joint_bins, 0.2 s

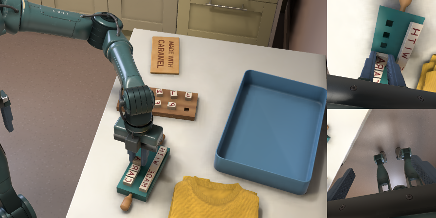R joints 119 3 -91 78 -62 96 -104, 413 57 324, 0 0 -100, 0 -100 0, 110. L joints 41 62 -39 94 -110 96 -37, 451 405 50, 0 0 -100, 85 53 0, 21. Torso joints 365. Camera 1152 -94 1120, -54 44 -72, 60 80 4

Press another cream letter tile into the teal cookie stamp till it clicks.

128 128 128 128 128 128 128 255 126 127 127 127 127 125 127 27 128
